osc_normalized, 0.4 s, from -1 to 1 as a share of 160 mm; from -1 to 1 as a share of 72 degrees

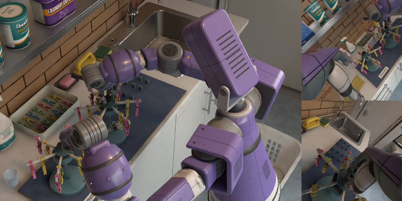R 530 -43 227, 0 0 -100, -1 -100 0, 24, tips 15 26 124, 25 65 126, 6 65 125, -10 43 56. L 329 399 449, 0 0 -100, -92 39 0, 90, tips 15 6 124, 23 -99 125, 6 -99 125, -10 -40 66. Base. Camera -263 1072 1477, 35 -65 -68, -88 -48 1

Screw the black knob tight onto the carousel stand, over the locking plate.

[0.003, 0.000, 0.001, -0.001, 0.000, -0.005, 0.80, 0.000, -0.016, 0.006, 0.000, 0.010, 0.002, 0.001, 0.011, 0.007, 0.000, 0.000, 0.000, 0.000, 0.000, 0.000, 0.000, 0.000, 0.000, -0.88, 0.000, 0.000, 0.000, 0.000, 0.000, 0.000, 0.000, 0.000, 0.000, 0.000, 0.000, 0.000, 0.000, 0.000, 0.000]
